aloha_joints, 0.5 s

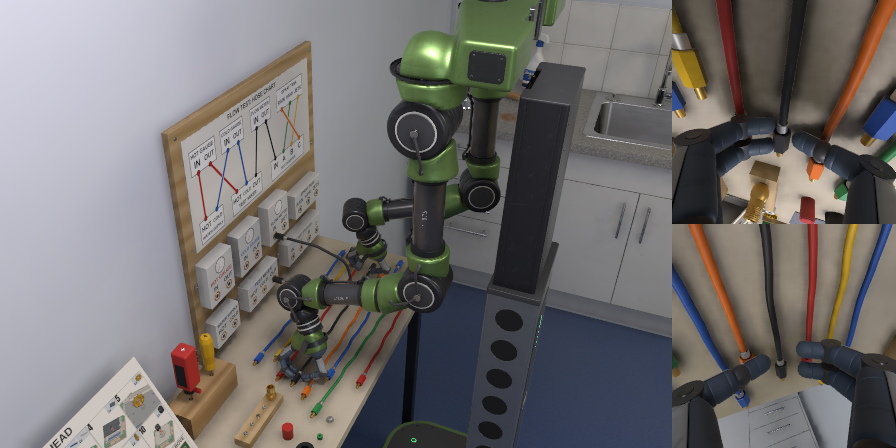R joints -21 -10 91 -3 -109 27, 352 -170 887, 26 -25 -93, 97 2 26, 25, tips 0 -22 129, 12 20 130, -12 20 130. L joints 1 -10 84 -12 -103 6, 350 283 853, 20 26 -94, -98 0 -20, 16, tips 0 16 128, 12 -17 130, -12 -17 130. Torso joints 841. Base. Camera -260 1354 2106, 36 -76 -54, -91 -42 -1
[0.012, -0.166, 1.466, -0.214, -1.802, 0.113, 0.13, 0.000, 0.016, 0.128, 0.012, -0.017, 0.130, -0.012, -0.017, 0.130, -0.368, -0.176, 1.582, -0.044, -1.895, 0.464, 0.20, 0.000, -0.022, 0.129, 0.012, 0.020, 0.130, -0.012, 0.020, 0.130, 0.841, 0.000, 0.000, 0.000]

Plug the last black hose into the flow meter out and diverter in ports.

[0.012, -0.161, 1.445, -0.213, -1.782, 0.117, 0.00, 0.000, 0.008, 0.125, 0.012, -0.009, 0.128, -0.012, -0.008, 0.128, -0.368, -0.174, 1.581, -0.044, -1.896, 0.464, 0.19, 0.000, -0.021, 0.129, 0.012, 0.021, 0.130, -0.012, 0.020, 0.130, 0.840, 0.000, 0.000, 0.000]
